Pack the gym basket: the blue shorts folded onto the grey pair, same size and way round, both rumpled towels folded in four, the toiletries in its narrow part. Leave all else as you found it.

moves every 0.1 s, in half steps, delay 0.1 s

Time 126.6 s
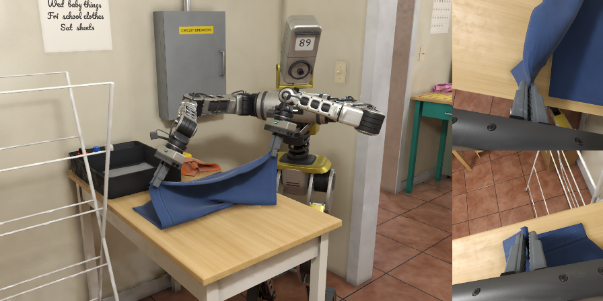C517 R441629578452581467443499582007e467579669 L541617619472594479440500580003e620583602

R530500466500494500500 L522500489500494498500 B498500484
R530500466500494500500 L520500489500494500500 B498500486
R527500468500494500500 L520500489500494500500 B499500487
R527500470500494500500 L518500491500494500500 B499500487
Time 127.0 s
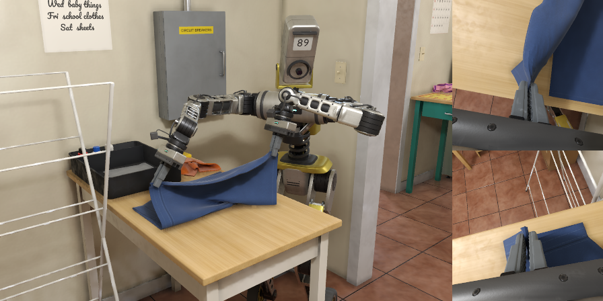C517 R441629578452581467442499582007e472581668 L541617619473594480440500580003e620583601

R522500473500494502500 L515500492500494500500 B499500488
R522500475498494502500 L515500494500494500500 B499500490
R522498477498496500500 L515500492 B499500491
R519498479500496500500 L513500492500496500500 B499500492
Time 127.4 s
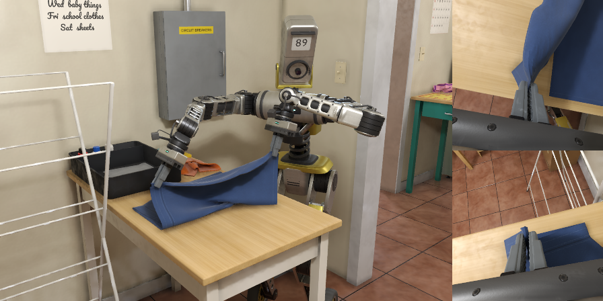C517 R442629577452581466442499581007e477582667 L542617619473594479439500579003e620583600

R515500482500496500500 L511500496500496500500 B499500493
R513500484500496500500 L509498495 B499500494
R512500486 L509500495500498500500 B500500495
R512500488500498500500 L509500497
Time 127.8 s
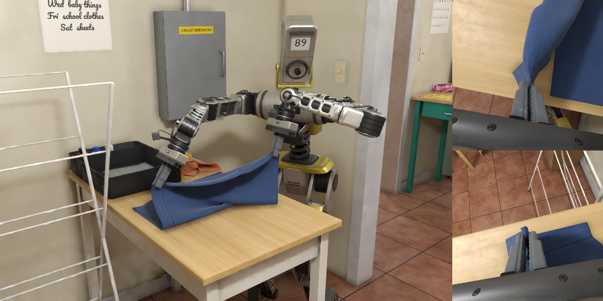C517 R443629576453581466441500581007e481583666 L543617619473594479439500579003e620583599

R510500489 L507500497500498500500 B500500498
R507500493500498500500
R505500497 L504500501500498500500
R505500497 L504500499
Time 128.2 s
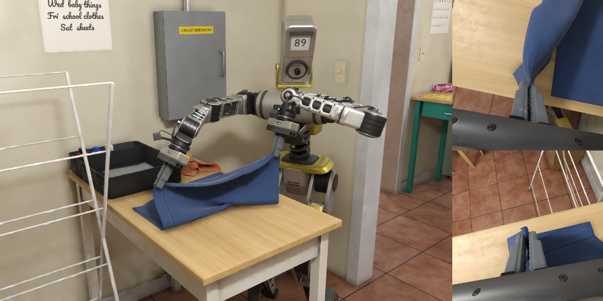C517 R444629575453581466440500580007e484584665 L543617618473594479438500579003e621584599

R503500496
hold
hold
hold
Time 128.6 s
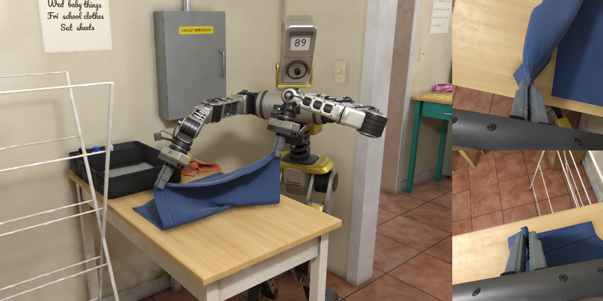C517 R445629574453581465440499580007e485584664 L544617618473594479437500578003e621584599

hold
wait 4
R499498504 L490486515502500498500
R497494508 L477470529506500499500
R495494509 L472464534506500499500
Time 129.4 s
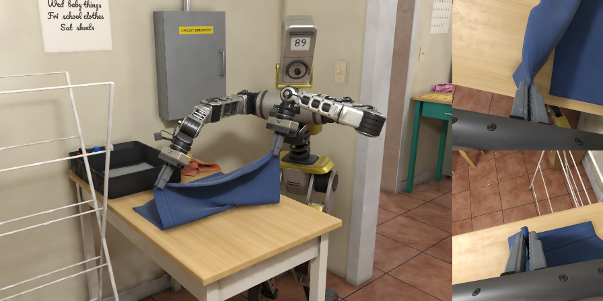C517 R445629575453581465440500580007e484584665 L542615620473594480438499578003e620583599

R496494510 L475466533507500497500
R497494508500498500500 L475466533509498497500
R495494509 L474466534508500499500
R497494508 L474466534506500499500
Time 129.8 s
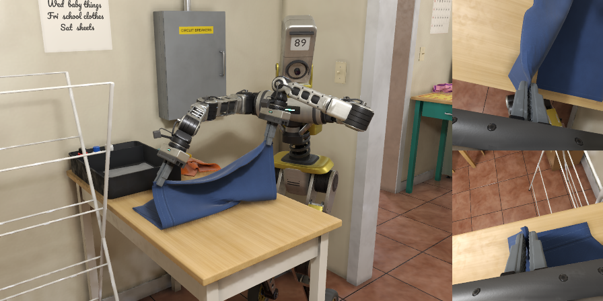C517 R444627577453581465440500580007e480582667 L536607628475596486437495578003e610578600

R497494508 L475466533506500499500
R497494508 L473466532506500499500e467462515
R496496510498500500500 L472470534508500499500e475454516
R492502513 L472486540510500502500e476474512
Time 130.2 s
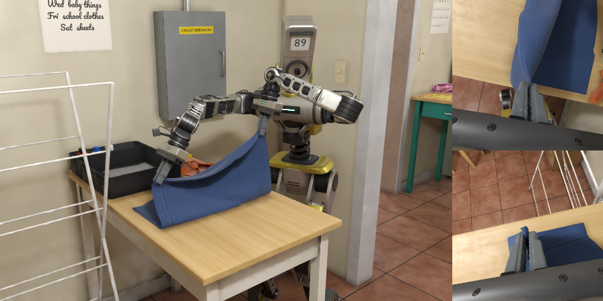C517 R443626578453581465440500580007e477581669 L530600635476597490437492577003e601572602

R487510516 L471506544514502504500
R485516518 L469514546514502504500
R485516518 L468514548513502506500
R485514518 L470514550513502506500
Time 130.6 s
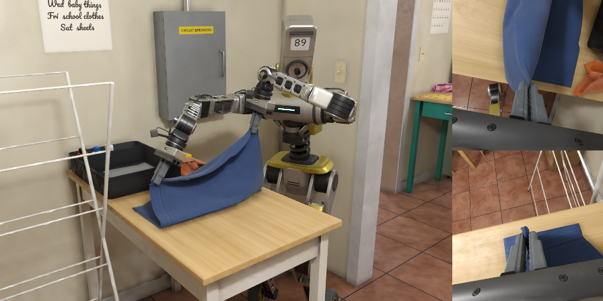C517 R440628582453581464439500580007e473581673 L524601644474597499438484577003e595569605

R487514516 L470514548515502506500
R485514518 L468512548516502504500
R485514518 L469514546514502504500
R488514514 L474522540512502504500
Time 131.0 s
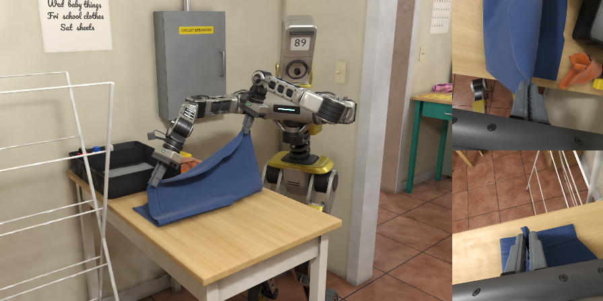C517 R437631586453581464439500580007e468583677 L517604655470595510440474575003e588573607

R490516511 L478528535510502504500
R490516511 L479530533508502503500
R490518511 L479532533508502503500
R490518511 L481532533508504501500
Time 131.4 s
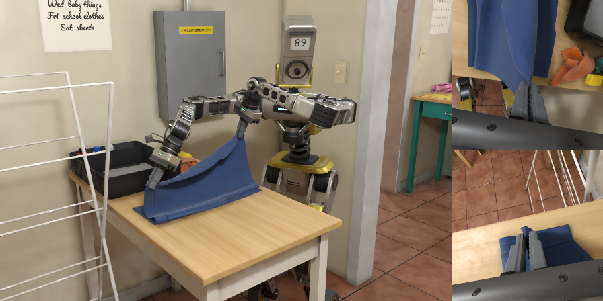C517 R435634588454581464439500580007e466584680 L512609662468594515441468574003e583577609

R490516511 L481530531508504501500
R490516511 L479530531508502501500
R490516511 L479532533508502501500
R490516511 L481532533508502503500
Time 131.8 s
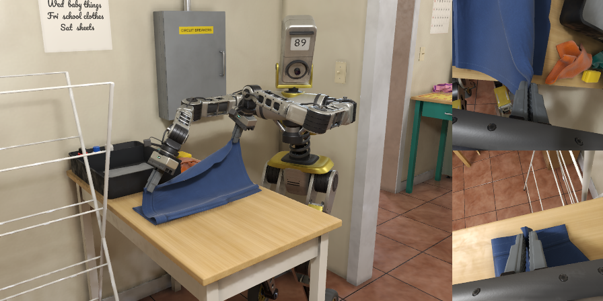C517 R433638591454581464439500580007e464586682 L507616669468592521443463574003e578583611

R490516511 L481532533508502503500
R493516509 L484534528
R493516507 L486540522e484510512
R495516505e495500503 L487542520e486510510
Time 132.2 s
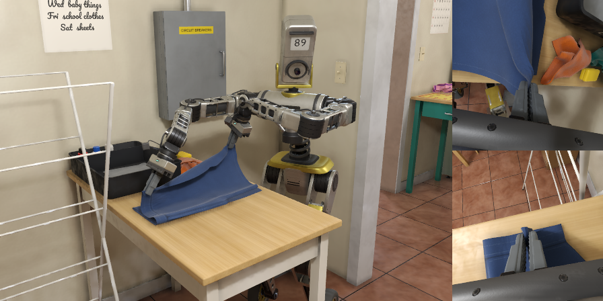C517 R431642593454581464439500580007e462587684 L503625676467591526445459573003e574588614

R495516505 L486540522e484518514
R493514505 L488540522
R493516505 L489542521
R493516505 L487542520
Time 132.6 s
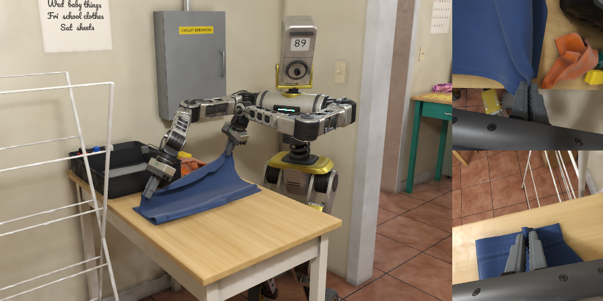C517 R430646594454581464439500580007e462588685 L500634680467591525445459573003e570591616

R495516505 L489540521
L494524513
hold
R500498500
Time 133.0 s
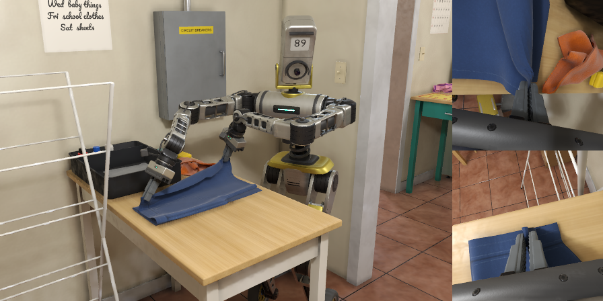C517 R429648595454581464439500580007e461590685 L498641684467591525445459573003e567595619

L500500500
L500500500
hold
R500500498
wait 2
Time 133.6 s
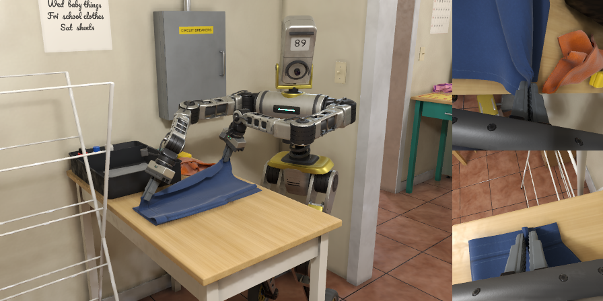C517 R429648595454581464439500580007e461590686 L498641684467591525445459573003e567595619

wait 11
R493506505 L497516508
R486514512 L492534515
R483518516 L489540517502500498500
R485518516500500502500 L491538517
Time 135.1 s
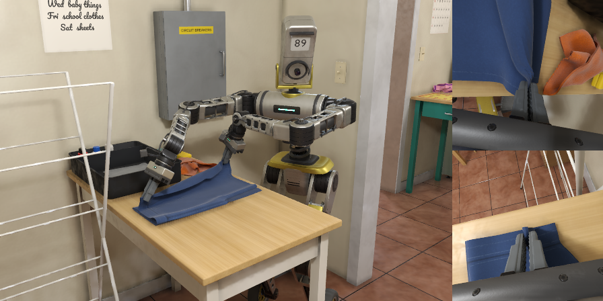C517 R427650597454581464439500580007e460590687 L497645685467591525445460573003e566597620

R488518514 L494534513
R490518513 L494530511
R490516513 L494526511
R490514511 L494522511
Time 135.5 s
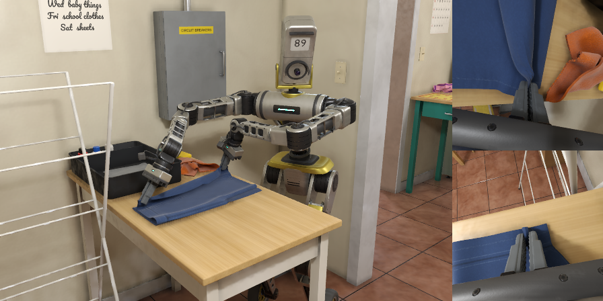C517 R425653600453581464439500580007e459592689 L495652687467591526444459572003e565601623

R493510507 L497514506
R498504502 L500506502
hold
hold
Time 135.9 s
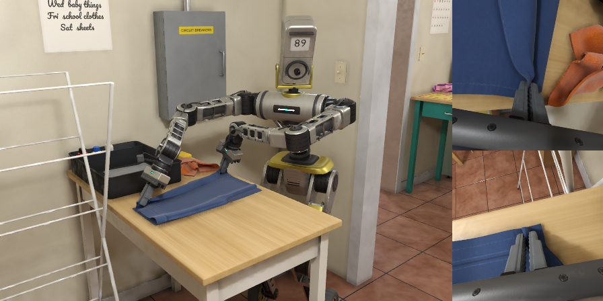C517 R423655601453581464440500580007e458593690 L494655689467591526444459573003e564603624

hold
R500502500500500500526 L499500504500500500524
L499498504
L499498504
R500502500500500498500 L498498502
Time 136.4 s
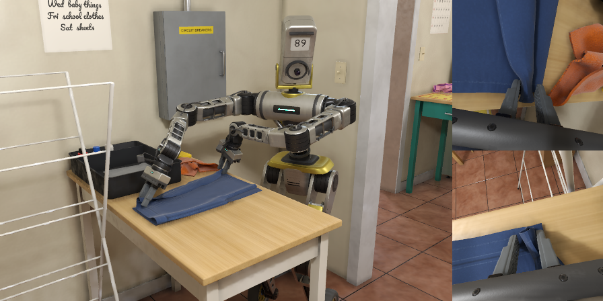C517 R424655601453581464439500580028e458593690 L494655689467591526444459573024e564603625

R500500502 L498498502
R497500504 L495498503502500500500
R490500515 L490498513506502503500
R480500527e486490522 L482498524511502506500
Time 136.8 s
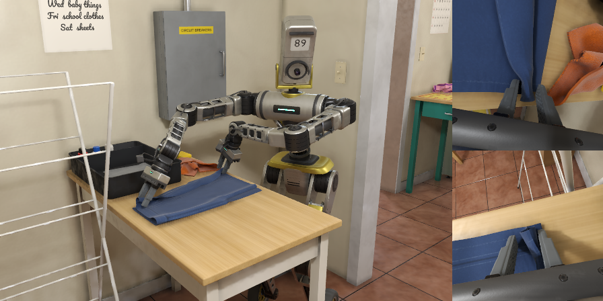C517 R423656602454581464439500580033e458593691 L494655690467591526444459572027e563603625

R474500534 L479500529513502506500
R475500533 L480500527515502508500
R475500533 L480498527515500508500
R479494531500498500511 L480494523513500506506
